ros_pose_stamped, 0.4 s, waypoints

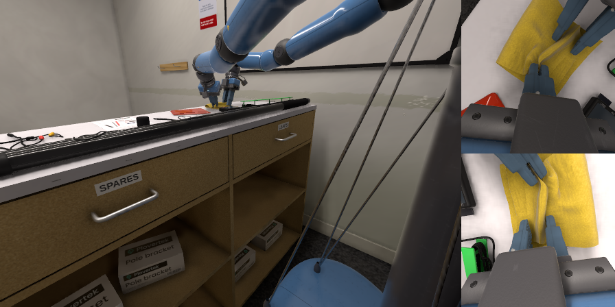R 731 -249 920, -1 31 -95, 100 -7 -3, 24. L 740 -173 925, 26 -54 -80, -91 -41 -2, 3. Camera -40 567 1041, 64 -69 -34, -74 -67 -2
right_pose: {position: {x: 0.7309, y: -0.2486, z: 0.9199}, orientation: {x: -0.722, y: -0.674, z: -0.105, w: 0.118}}
right_gripper: {position: 0.0241}
left_pose: {position: {x: 0.7400, y: -0.1728, z: 0.9246}, orientation: {x: 0.793, y: -0.519, z: 0.274, w: 0.164}}
left_gripper: {position: 0.0028}

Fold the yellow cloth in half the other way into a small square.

right_pose: {position: {x: 0.7250, y: -0.2471, z: 0.9176}, orientation: {x: -0.722, y: -0.673, z: -0.104, w: 0.119}}
right_gripper: {position: 0.0391}
left_pose: {position: {x: 0.7403, y: -0.1717, z: 0.9201}, orientation: {x: 0.794, y: -0.519, z: 0.271, w: 0.163}}
left_gripper: {position: 0.0000}
